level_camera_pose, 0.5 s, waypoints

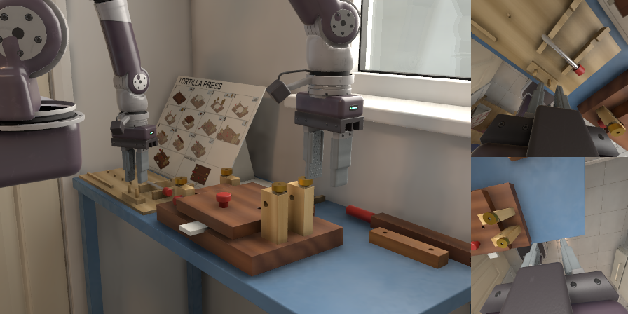R 136 219 776, 0 100 0, 59 1 -81, 42. L -236 339 1194, 0 100 -1, 92 0 -39, 24. Base. Camera 409, 0 24 97, 100 1 0
R534555444500600500559501419042 L441585549500600499592500461024 B500500500

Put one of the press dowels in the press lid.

L441593549499600500592501460024
